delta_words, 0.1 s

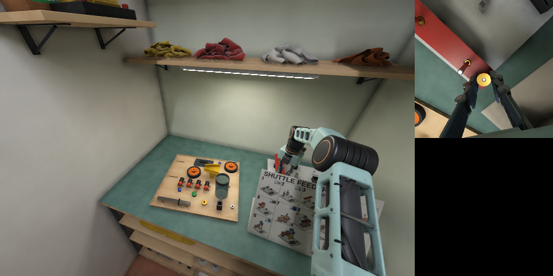R 413 650 579, 0 100 0, 65 0 -76, 28. Base. Camera 756, 0 56 83, 100 0 0

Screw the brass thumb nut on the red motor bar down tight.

R left 1 up 1 tipaway 0 close 28 B500500500
